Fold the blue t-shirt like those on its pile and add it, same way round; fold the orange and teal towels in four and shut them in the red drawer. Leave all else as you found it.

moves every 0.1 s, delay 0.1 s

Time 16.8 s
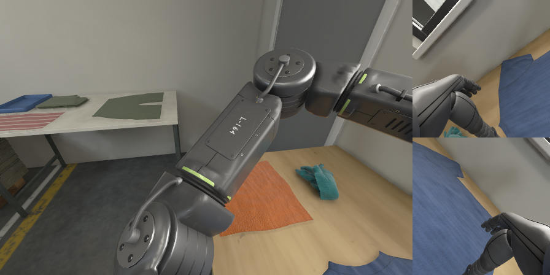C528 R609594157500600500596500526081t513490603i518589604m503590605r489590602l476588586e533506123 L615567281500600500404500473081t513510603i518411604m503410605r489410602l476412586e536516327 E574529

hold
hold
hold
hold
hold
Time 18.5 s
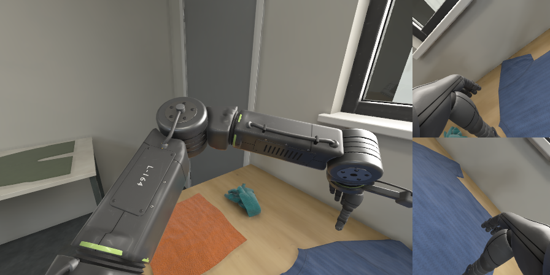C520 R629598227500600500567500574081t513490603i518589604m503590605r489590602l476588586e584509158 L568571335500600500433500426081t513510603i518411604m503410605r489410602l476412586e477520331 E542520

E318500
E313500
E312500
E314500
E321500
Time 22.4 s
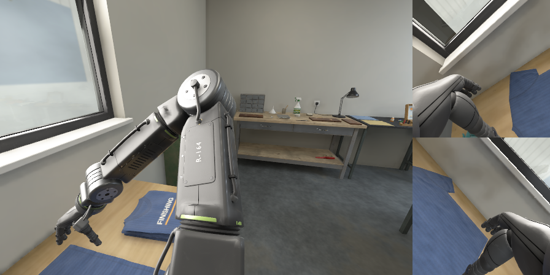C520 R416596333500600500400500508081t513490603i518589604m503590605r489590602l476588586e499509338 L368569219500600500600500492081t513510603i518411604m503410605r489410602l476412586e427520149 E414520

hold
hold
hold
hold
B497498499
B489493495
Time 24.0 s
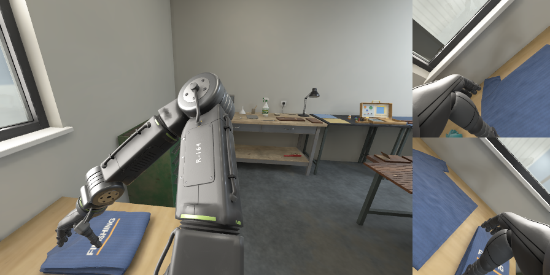C520 R416598333500600500400500508081t513490603i518589604m503590605r489590602l476588586e499509339 L368571219500600500600500492081t513510603i518411604m503410605r489410602l476412586e426520149 E414520

B468481487
B479488491
B490494496
hold
hold
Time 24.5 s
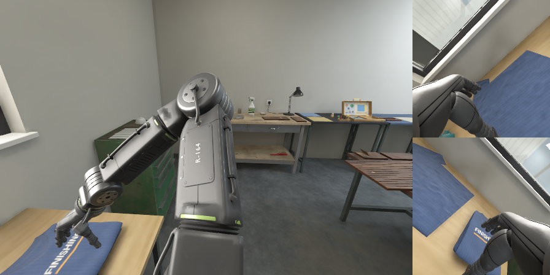C520 R415597332500600500400500508081t513490603i518589604m503590605r489590602l476588586e497509338 L367570218500600500600500492081t513510603i518411604m503410605r489410602l476412586e425520148 E414520

hold
hold
hold
hold
hold
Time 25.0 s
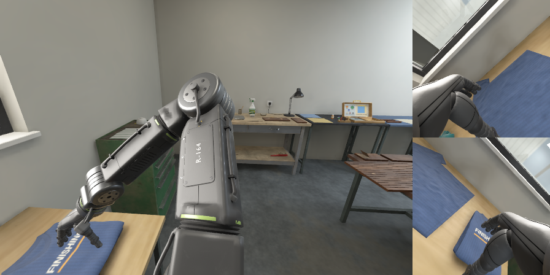C520 R416598333500600500400500508081t513490603i518589604m503590605r489590602l476588586e499509339 L368571219500600500600500492081t513510603i518411604m503410605r489410602l476412586e427520149 E414520

hold
hold
hold
hold
hold
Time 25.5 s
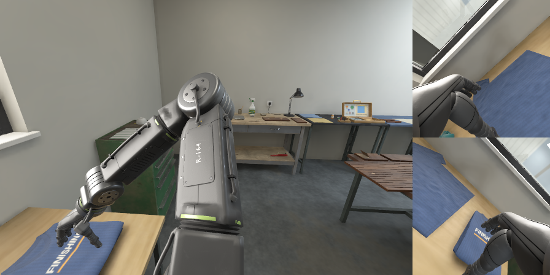C520 R416598333500600500400500508081t513490603i518589604m503590605r489590602l476588586e499509339 L368571219500600500600500492081t513510603i518411604m503410605r489410602l476412586e427520149 E414520

E512508
E539522
E573541
E606559
E627571
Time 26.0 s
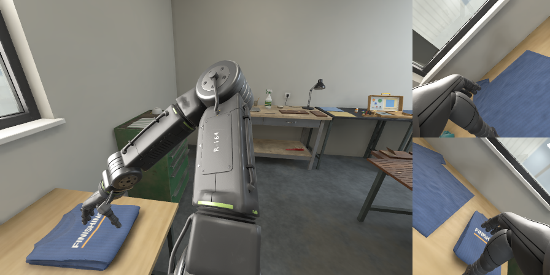C524 R430596343500600500402500521081t513490603i518589604m503590605r489590602l476588586e513507339 L368569236500600500598500479081t513510603i518411604m503410605r489410602l476412586e417518159 E422524

E634574
E625569
E601556
E565536
hold
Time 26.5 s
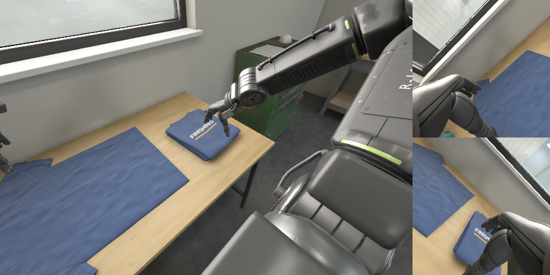C545 R514589364500600500435500576081t513490603i518589604m503590605r489590602l476588586e577500310 L399562317500600500565500424081t513510603i518411604m503410605r489410602l476412586e392511226 E459545

hold
hold
hold
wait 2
E501501
E515503
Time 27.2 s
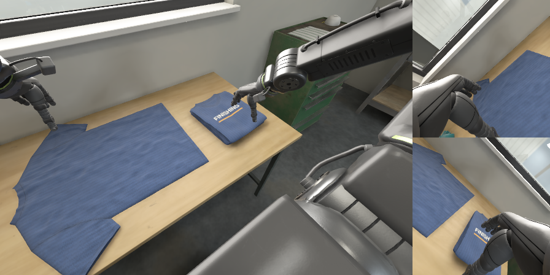C548 R529588362500600500444500583081t513490603i518589604m503590605r489590602l476588586e585499302 L409561329500600500556500417081t513510603i518411604m503410605r489410602l476412586e392510239 E466549

E542507
E575512
E601517
E609518
E597516
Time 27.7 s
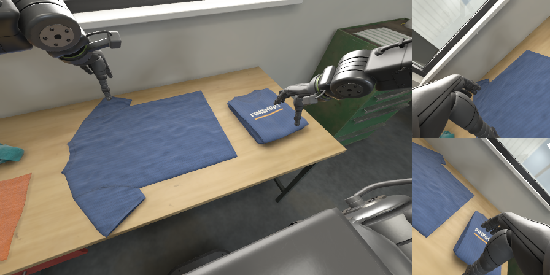C551 R567587347500600500472500596081t513490603i518589604m503590605r489590602l476588586e602498272 L443560352500600500528500404081t513510603i518411604m503410605r489410602l476412586e399509272 E483552

E566511
hold
hold
hold
hold
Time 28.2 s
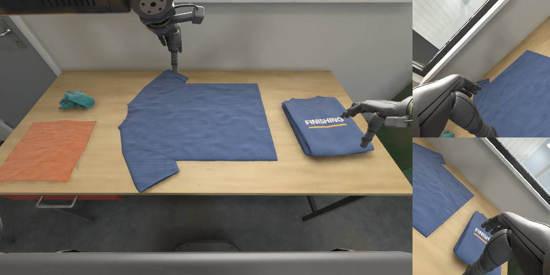C554 R596586324500600500501500600081t513490603i518589604m503590605r489590602l476588586e608498241 L478559363500600500499500400081t513510603i518411604m503410605r489410602l476412586e413508299 E500554

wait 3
Re508510496
Re517522490
Re524533485
R499500499t500502501i500498501m500497500r500497500l500498501e525538485 L499501498t500498501i500502501m500503500r500503500l500502501
R497504500t500508501i500492501m500492500r500492500l500494503e520533493 L496506495t500492501i500508501m500508500r500508500l500506503
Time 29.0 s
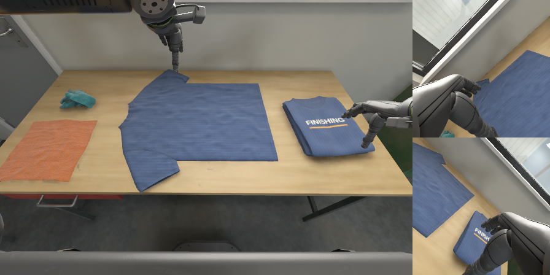C554 R596586323500600500501500600081t513490603i518589604m503590605r489590602l476588586e612503238 L479559363500600500499500400081t513510603i518411604m503411605r489410602l476412586e414508300 E500554

R493509503t500511501i500488501m500488500r500488500l500492504 L492514491t500489501i500512501m500512500r500512500l500508504
R488515506t500512500i500488500m500488500r500488500 L486524486t500488500i500512500m500512500r500512500
R484521508t500512500i500489500m500488500r500488500l501494503 L481533481t500488500i500511500m500512500r500512500l501506503
R482525509t500504500i500499500m500499500r500494500l501493502 L478539477t500496500i500501500m500501500r500506500l501507502
R481527509t501517499i500491500m500495500r500494500l500492502 L477541475t500483499i500509500m500506500r500506500l500508502
